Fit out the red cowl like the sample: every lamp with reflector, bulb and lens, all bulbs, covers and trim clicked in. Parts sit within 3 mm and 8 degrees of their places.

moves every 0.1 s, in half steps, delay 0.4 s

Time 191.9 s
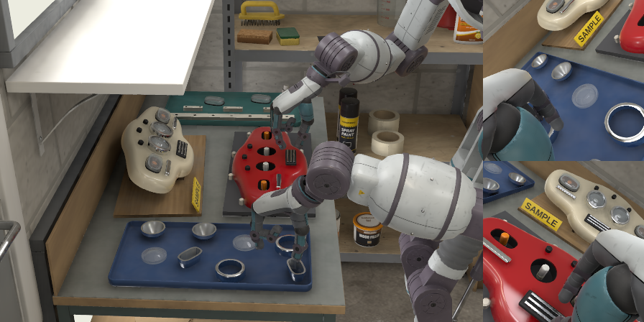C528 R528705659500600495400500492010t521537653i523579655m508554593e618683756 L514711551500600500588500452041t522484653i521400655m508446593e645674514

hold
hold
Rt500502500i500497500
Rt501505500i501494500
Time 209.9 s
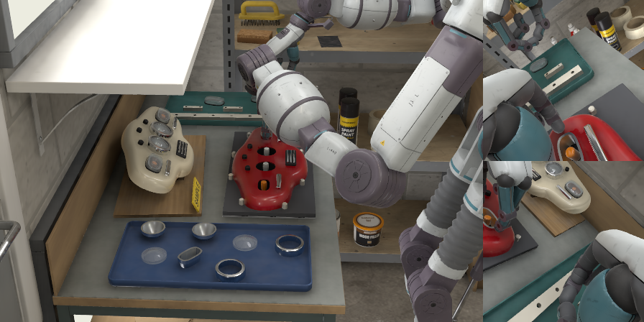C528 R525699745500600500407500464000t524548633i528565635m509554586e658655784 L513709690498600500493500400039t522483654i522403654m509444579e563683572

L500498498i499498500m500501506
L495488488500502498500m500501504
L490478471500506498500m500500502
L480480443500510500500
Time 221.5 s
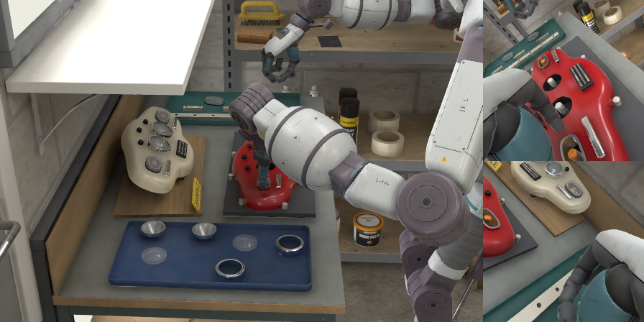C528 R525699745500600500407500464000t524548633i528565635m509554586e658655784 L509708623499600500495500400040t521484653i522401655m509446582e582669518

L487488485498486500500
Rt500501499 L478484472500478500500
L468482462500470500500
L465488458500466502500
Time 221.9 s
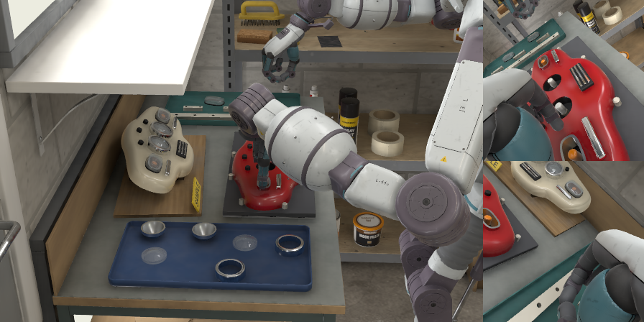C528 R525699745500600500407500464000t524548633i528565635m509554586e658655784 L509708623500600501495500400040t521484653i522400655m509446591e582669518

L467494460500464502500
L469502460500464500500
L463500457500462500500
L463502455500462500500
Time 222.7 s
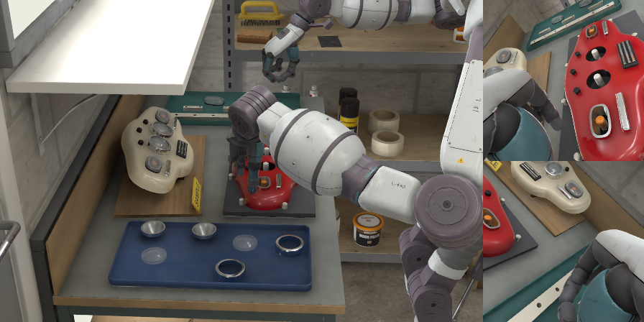C528 R525699745500600500407500464000t524548633i528565635m509554586e658655784 L498704609500600500536500407040t521484653i522400655m509446593e588667512

L463500455500464500500
Rt500502500i500498499 L465502460498462502500
L468504464498462502500
L470510466498464502500
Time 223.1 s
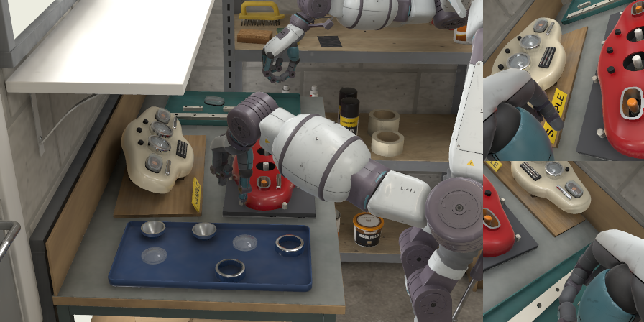C528 R525699745500600500407500464000t524548633i528565635m509554586e658655784 L490704600500600500559500420040t521484653i522400655m509446593e592668511

Rt501502499 L472518468498464500500
L476532470498464500500
L478540474498468502500
Ri500499499 L485536483498476502500
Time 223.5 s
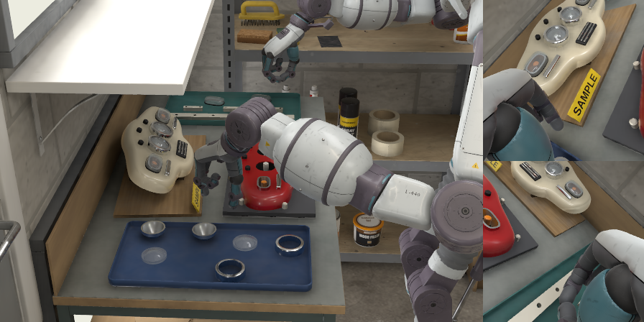C528 R525699745500600500407500464000t524548633i528565635m509554586e658655784 L482704591500600500579500439040t521484653i522400655m509446593e595670512

Rt500501499 L491526491498482502500
L496514498
hold
L500500500500500500500
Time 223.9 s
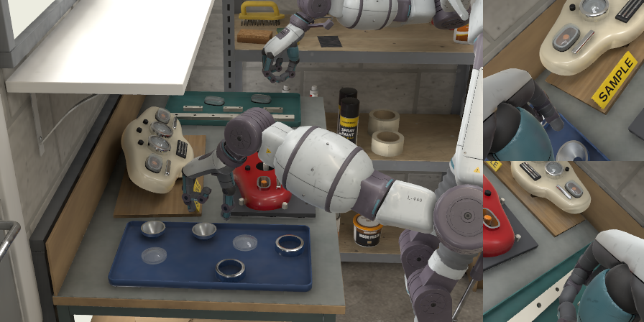C528 R525699745500600500407500464000t524548633i528565635m509554586e658655784 L477710585500600500592500460040t521484653i522400655m509446593e597674517

hold
hold
L496510500
L492522499
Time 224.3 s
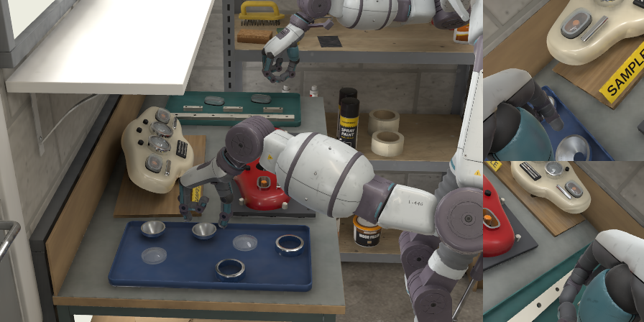C528 R525699745500600500407500464000t524548633i528565635m509554586e658655784 L475713583500600499595500468040t521484653i522400655m509446593e599676520

L494530500
L498528500
L502518500
hold
L500500500
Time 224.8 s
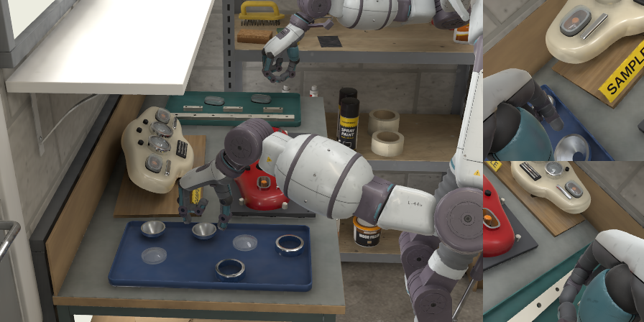C528 R525699745500600500407500464000t524548633i528565635m509554586e658655784 L475716583500600499595500468040t521484653i522400655m509446593e598677520

hold
Lt500498500i500502500
Lt500495500i500505500
hold
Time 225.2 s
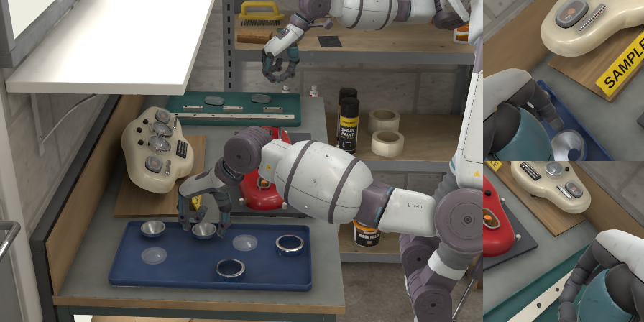C528 R525699745500600500407500464000t524548633i528565635m509554586e658655784 L475719583500600499595500468040t521484653i522400655m509446593e599678521

Lt500496500i500505500
Lt500496500i500505500
Li500505500
Lt500501500i500501500
Lt500497500i500504500m500500498
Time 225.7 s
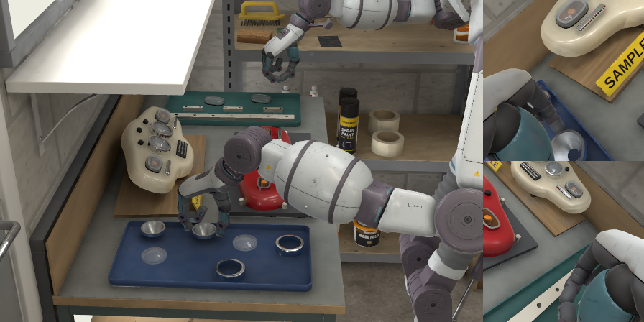C528 R525699745500600500407500464000t524548633i528565635m509554586e658655784 L474719583500600499595500468033t521479653i522405655m509446593e599678521

Lt501494499i501506499m500501496
Rt500502500i500498500 L500496500
L500492500t501492499i501507499m500500496
L500486500m500500496
Rt501502499 L500480500m500500496
L498476500m500500496
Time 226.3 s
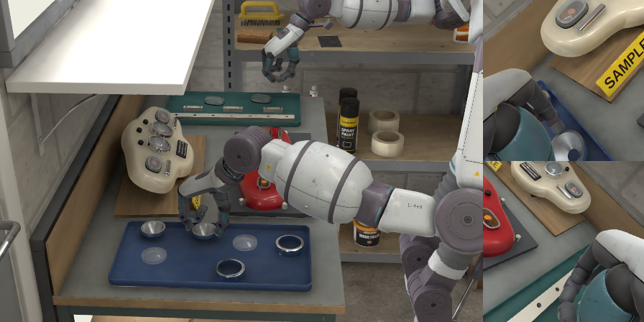C528 R525699745500600500407500464000t524548633i528565635m509554586e658655784 L474719583500600499595500468031t521478653i522408655m509446591e599678521

L498476500
L500482500m500500496
Ri500499499 L500486500
Rt500501499
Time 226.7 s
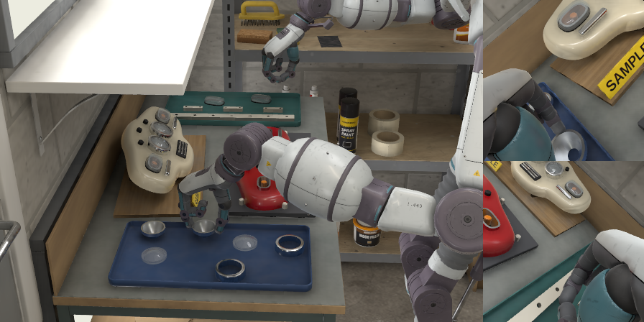C528 R525699745500600500407500464000t524548633i528565636m509554586e658655784 L475717583500600499595500468030t522478653i522408655m509446586e599677521

Lm500499498
hold
hold
L507484509500504500500m500499499
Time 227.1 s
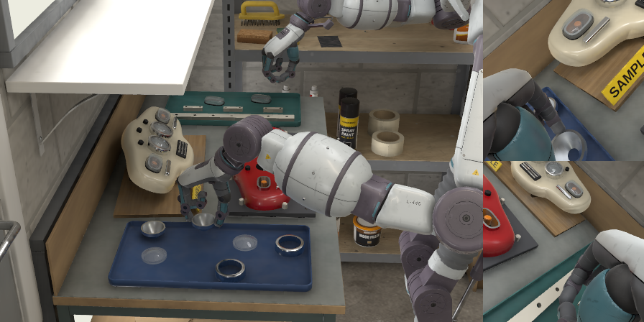C528 R525699745500600500407500464000t524548633i528565636m509554586e658655784 L474713583500600499595500468030t522478653i522408655m509446581e598676520

L515466521502508500500
L525450540500512502500
L536446559500514500500
L543454579500518500500
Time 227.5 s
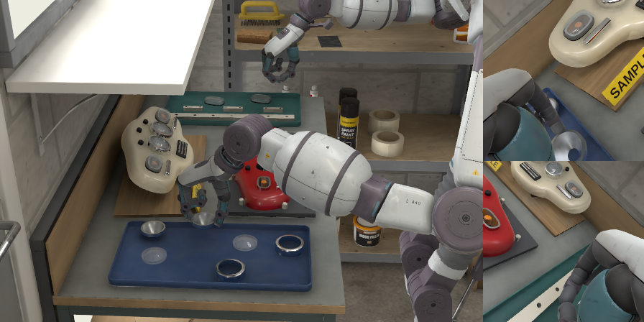C528 R525699745500600500407500464000t524548633i528565635m509554586e658655784 L474712583500600499595500468030t522478653i522408655m509445579e597676520

L544468591500522500500
L544484597500524498500
L542494599502522498500
Rt501502499i501498499 L541500603502520498500
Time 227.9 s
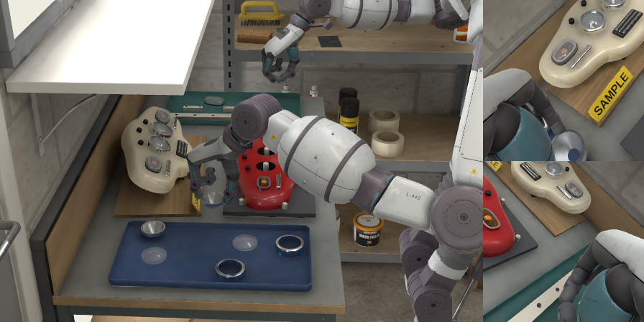C528 R525698745500600500407500464000t524548633i528565635m509554586e658655784 L482701595499600500591501458031t522478653i522408655m509445579e595675520

L543500601500518500500e485526551
Ri500498499 L543498601500520500500e484526553
L543500601502520500500
Ri500499499 L541500601502520500500
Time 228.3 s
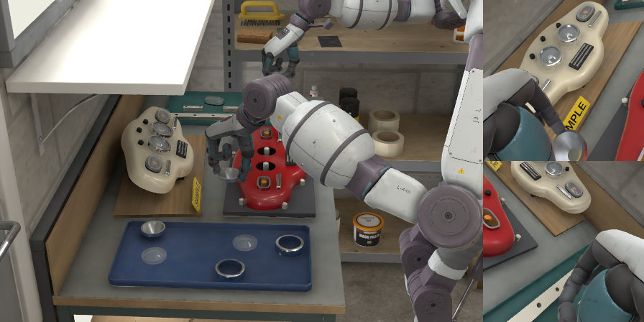C528 R525699745500600500407500464000t524548633i528565635m509554586e658655784 L490699613499600500584500445031t522478653i522408655m509445579e593678524

L543500601502520500500
L543498601500520498500
L544500599500518498500
L538508595502518500500
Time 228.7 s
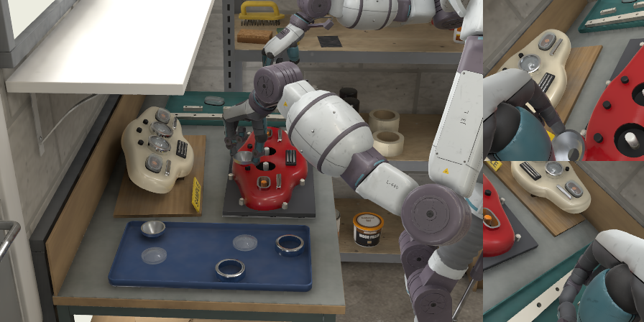C528 R525699745500600500407500464000t524548633i528565635m509554586e658655784 L499699634499600500575501434031t522478653i522408655m509445579e589683535

L536520585502518500500
L526524560502512500500
L514524535502508500500
Rt500501500 L505516512
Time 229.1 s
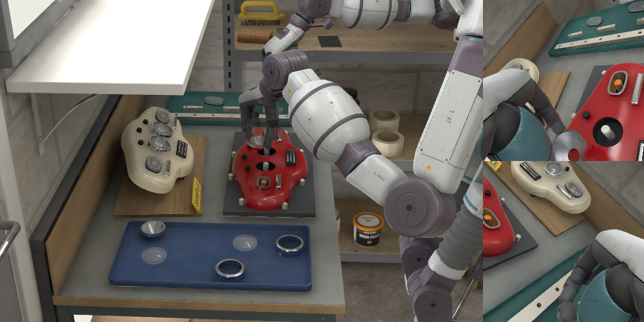C528 R525699745500600501407500464000t524548633i528565635m509554586e658655784 L508699655499600500565500424031t522478653i522408655m509445579e584687547

hold
hold
hold
L500502500498498500500
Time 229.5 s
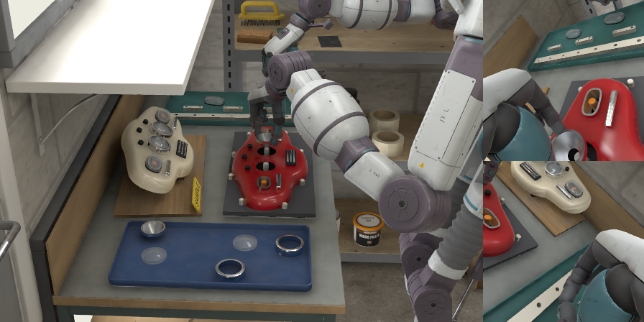C528 R525699745500600500407500464000t524548633i528565635m509554586e658655784 L512704667499600500559501419031t522478653i522408655m509445579e584689555

L502506500
L502506500
L500508500
L500512500
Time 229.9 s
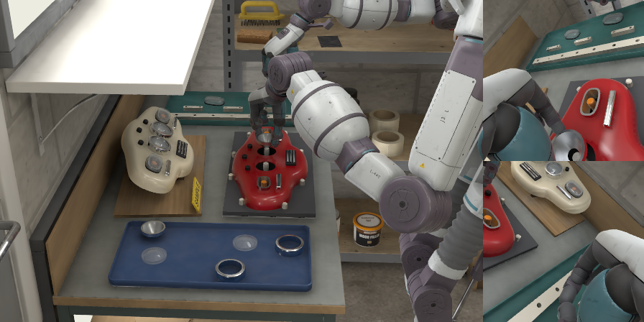C528 R525699745500600500407500464000t524548633i528565635m509554586e658655784 L512704667499600501559501419031t522478653i522408655m509445579e584689555

L500518500
L500520500
L500518500
L500516500
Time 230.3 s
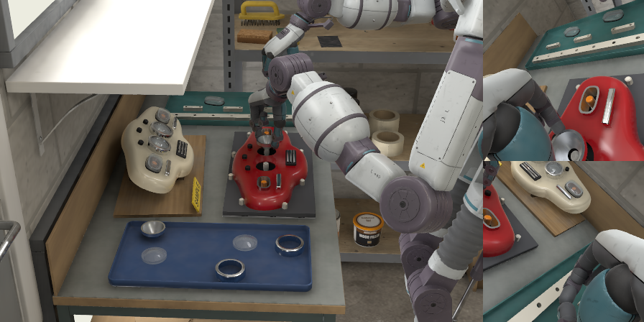C528 R525699745500600500407500464000t524548633i528565635m509554586e658655784 L512706667499600500559500420031t522478653i522408655m509445579e585689555

L500512500
L500508500
L500506500
hold
